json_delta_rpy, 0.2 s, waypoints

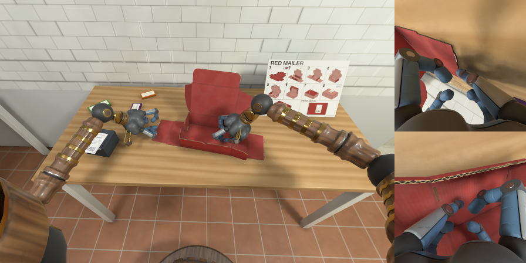R 687 -16 21, 3 44 -90, 80 52 29, 15, tips 0 0 179, 34 0 132, 0 34 132, -34 0 132. L 713 350 14, 47 -50 -72, -49 53 -69, 14, tips 0 0 179, 34 0 132, 0 -34 132, -35 0 132. Base. Camera 111 15 729, 65 11 -76, 17 -99 0

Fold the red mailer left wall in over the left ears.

{"right": {"position": {"x": -0.6, "y": 1.5, "z": -8.9}, "rotation": {"roll": -0.2, "pitch": 0.3, "yaw": 0.0}, "grip": 0.16, "thumb": {"thumb_x": 0.0, "thumb_y": -17.0, "thumb_z": 7.6}, "index": {"index_x": -0.1, "index_y": 0.0, "index_z": 0.1}, "middle": {"middle_x": -0.1, "middle_y": -0.5, "middle_z": 0.2}, "ring": {"ring_x": 0.2, "ring_y": -0.1, "ring_z": -0.2}}, "left": {"position": {"x": -6.2, "y": -8.3, "z": 13.1}, "rotation": {"roll": -4.8, "pitch": -3.9, "yaw": -0.3}, "grip": 0.08, "thumb": {"thumb_x": 0.0, "thumb_y": 1.9, "thumb_z": 0.9}, "index": {"index_x": 0.3, "index_y": -0.1, "index_z": 0.4}, "ring": {"ring_x": 0.4, "ring_y": 0.5, "ring_z": -0.1}}, "base": {"forward": 0.0, "left": -0.1, "turn_left": 0.0}}
